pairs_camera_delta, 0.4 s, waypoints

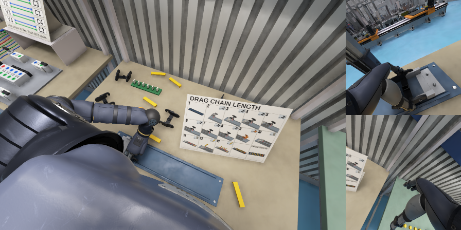R 582 156 300, 0 51 86, 55 -72 43, 96, tips 15 -12 123, 21 106 124, 4 106 125, -13 107 122, -28 104 102. L -194 164 726, -26 41 87, 40 -78 49, 87, tips 15 4 125, 24 -99 126, 6 -96 126, -10 -42 56, -22 -42 51. Base. Camera 760, 0 -51 -86

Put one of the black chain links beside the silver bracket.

R: position x=+0 y=+0 z=+0 | L: position x=+0 y=+8 z=+14 rotation rx=+0.1 ry=+0.1 rz=-0.1 grip=-15 thumb thumb_x=+1 thumb_y=-27 thumb_z=+2 index index_x=-1 index_y=+10 index_z=+2 middle middle_x=+0 middle_y=+16 middle_z=-1 ring ring_x=+0 ring_y=+0 ring_z=+1 little little_x=+1 little_y=+0 little_z=+1
